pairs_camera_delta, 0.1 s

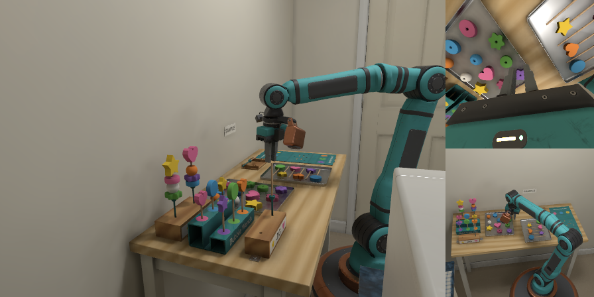R 173 35 1115, 0 96 28, 77 -18 61, 17. Camera 413, -4 -97 -23

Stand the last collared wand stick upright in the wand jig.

position x=-3 y=-5 z=+65 rotation rx=-7.7 ry=+12.8 rz=-0.4
